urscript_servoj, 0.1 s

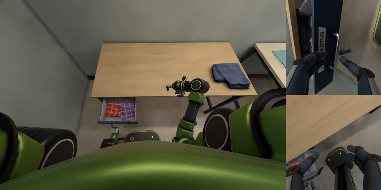R joints 21 -11 134 44 -100 113, 414 -257 1032, 20 0 -98, -49 -87 -10, 70, tips 0 -44 145, 12 42 146, -12 43 147. L joints -8 -47 104 0 -49 5, 216 209 763, 74 -5 -67, -66 3 -75, 30, tips 0 24 145, 12 -23 146, -12 -23 147. Torso joints 722. Base. Camera 91 -5 1706, 42 -3 -91, -8 -100 0
servoj([0.3657, -0.1939, 2.3416, 0.7729, -1.7477, 1.9650]) # right
rq_move(114) # right
set_thumb([0.000, -0.044, 0.145]) # right
set_index([0.012, 0.042, 0.146]) # right
set_middle([-0.012, 0.043, 0.147]) # right
servoj([-0.1376, -0.8257, 1.8210, -0.0019, -0.8502, 0.0813]) # left
rq_move(194) # left
set_thumb([0.000, 0.024, 0.145]) # left
set_index([0.012, -0.023, 0.146]) # left
set_middle([-0.012, -0.023, 0.147]) # left
set_torso([0.722])
set_base([0.000, 0.000, 0.0000])

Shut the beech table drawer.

servoj([0.3665, -0.1946, 2.3410, 0.7731, -1.7471, 1.9636]) # right
rq_move(113) # right
set_thumb([0.000, -0.044, 0.146]) # right
set_index([0.012, 0.043, 0.146]) # right
servoj([-0.2329, -0.8016, 1.7498, -0.0353, -0.7786, 0.1925]) # left
rq_move(195) # left
set_base([0.000, 0.000, 0.0001])
